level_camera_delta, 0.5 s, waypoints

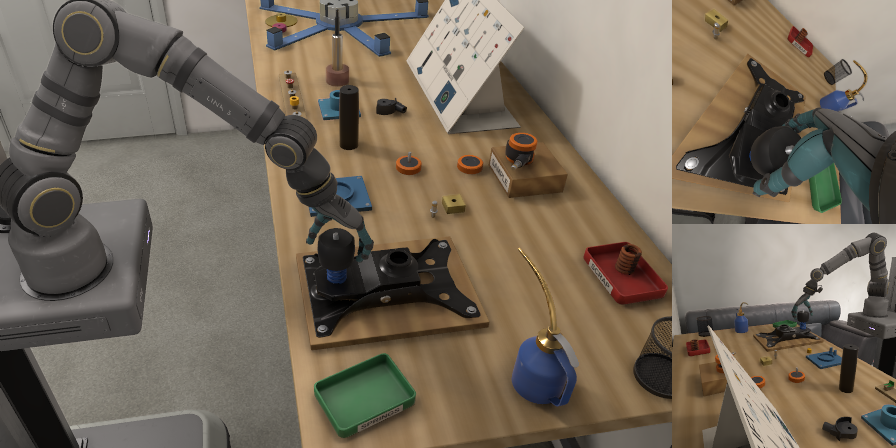R -5 694 781, -21 98 5, 96 22 -19, 75, tips 12 -5 104, 20 83 105, 6 83 105. Base. Camera 817, -1 64 77, 100 1 0

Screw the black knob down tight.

R502497499500352499499t500500500i500501500m500500500 B500500500
